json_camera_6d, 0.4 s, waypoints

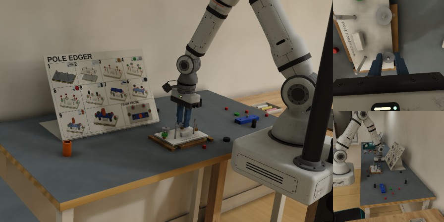R 61 43 1635, -8 94 33, -63 -30 72, 27. Base. Camera 614, 8 -94 -33
{"arm": {"position": [0.061, 0.043, 1.635], "rotation": [-0.774, 0.148, -0.615, -0.627, -0.305, 0.716], "gripper": 0.027}, "base": [0.000, 0.000, 0.000]}

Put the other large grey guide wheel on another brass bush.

{"arm": {"position": [0.060, 0.047, 1.636], "rotation": [-0.774, 0.143, -0.617, -0.628, -0.301, 0.718], "gripper": 0.037}, "base": [0.000, 0.000, 0.000]}
